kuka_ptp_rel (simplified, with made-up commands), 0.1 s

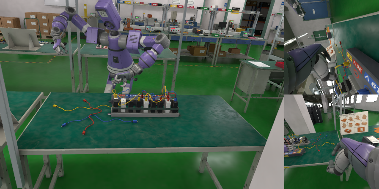R joints 39 130 -31 122 2 29 152, 406 -291 267, -5 63 -77, 100 3 -3, 9, tips 17 30 107, 18 64 108, 6 44 74, -10 40 66. L joints -33 125 18 123 -57 -36 81, 532 191 116, 89 4 -46, -9 99 -9, 15, tips 17 -26 107, 17 -68 108, 6 -44 74, -10 -40 66. Torso joints 415. Base. Camera 1883 639 692, -90 -18 -40, -22 97 7

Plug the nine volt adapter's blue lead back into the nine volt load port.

R: PTP_REL {A1 0.15, A2 0.12, A3 0.01, A4 -0.01, A5 0.06, A6 0.11, A7 0.05}
R: GRIP(8.9)
L: PTP_REL {A1 3.63, A2 -2.56, A3 -0.68, A4 0.11, A5 -0.25, A6 3.73, A7 3.68}
L: GRIP(15.0)
SET_torso({t1 -0.8})
